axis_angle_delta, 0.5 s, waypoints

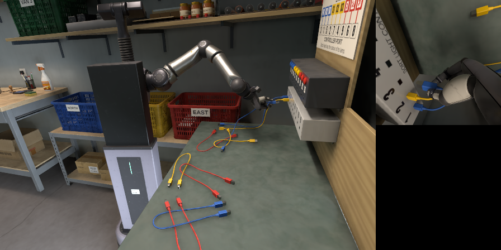R -3 -717 184, 35 -94 -3, 2 4 -100, 2, tips 11 29 104, 13 49 105, 6 38 52, -8 36 47. Base. Camera -1060 -457 521, 91 14 -39, 12 -99 -7

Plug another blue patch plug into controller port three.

position: 0.6 -3.2 -0.2; rotation: 0.00 -0.12 0.99 1.4; gripper: 0.0; thumb: 0.2 1.3 -0.4; index: 0.2 -1.3 -0.5; middle: 0.0 0.0 0.0; ring: 0.0 0.0 0.0
base: 0.0 0.0 0.0
